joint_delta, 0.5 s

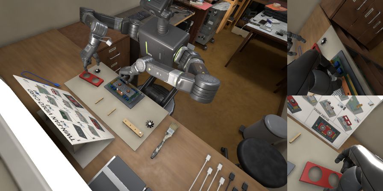R joints 116 57 -80 127 73 -89 69, 479 -195 920, 0 1 -100, 100 0 0, 44, tips 15 6 124, 15 87 125, 6 44 74, -10 40 66, -21 39 60. L joints 128 35 -104 130 90 -42 6, 378 -9 862, 21 0 -98, -1 100 0, 0, tips 15 -36 124, 16 -56 126, 7 -43 70, -10 -40 62, -21 -39 56. Torso joints 139. Base. Camera 786 416 1531, -48 -33 -81, -66 75 9

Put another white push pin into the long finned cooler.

R500500500500500500500499t500500500i500500500m500500500r500500500l500500500 L493495496497488504505500t500496499i501504499m500500501r500500501l500500501 B500500500
